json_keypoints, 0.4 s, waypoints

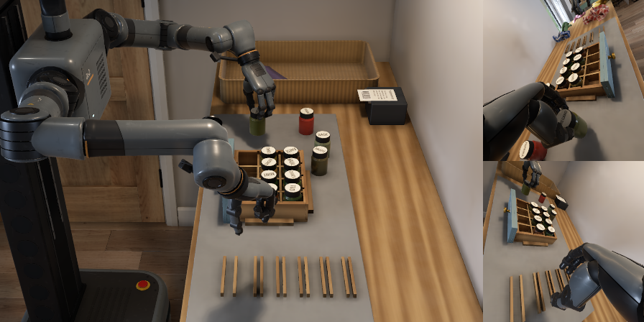R 545 -439 182, 1 -1 -100, 68 73 0, 48, tips 17 14 124, 26 79 124, 6 79 125, -13 40 67. L 540 131 130, 0 0 -100, -63 78 0, 31, tips 16 -23 123, 26 -71 125, 6 -70 125, -13 -41 58. Camera 599 -1515 1034, -5 84 -55, 100 5 -2
{"right": {"points": [543.7, -438.0, 302.2, 521.8, -463.9, 182.1, 568.6, -413.9, 182.3], "thumb": [16.8, 14.4, 123.6], "index": [26.5, 79.2, 124.4], "middle": [5.6, 79.4, 124.9], "ring": [-13.1, 40.1, 66.7]}, "left": {"points": [540.4, 131.0, 249.8, 524.2, 151.1, 129.8, 556.6, 111.2, 129.8], "thumb": [15.8, -22.7, 123.2], "index": [25.7, -70.9, 124.7], "middle": [5.6, -70.3, 124.6], "ring": [-13.4, -41.2, 58.1]}}

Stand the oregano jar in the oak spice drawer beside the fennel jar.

{"right": {"points": [543.5, -438.1, 302.2, 521.7, -463.9, 182.1, 568.4, -413.9, 182.4], "thumb": [16.8, 13.9, 123.6], "index": [26.5, 79.3, 124.3], "middle": [5.6, 79.7, 124.8], "ring": [-13.2, 40.4, 66.0]}, "left": {"points": [525.1, 41.2, 276.4, 514.9, 55.4, 156.3, 537.0, 26.3, 156.5], "thumb": [20.6, -60.9, 108.2], "index": [23.7, -50.1, 118.6], "middle": [5.6, -50.3, 116.6], "ring": [-13.3, -41.4, 57.8]}}
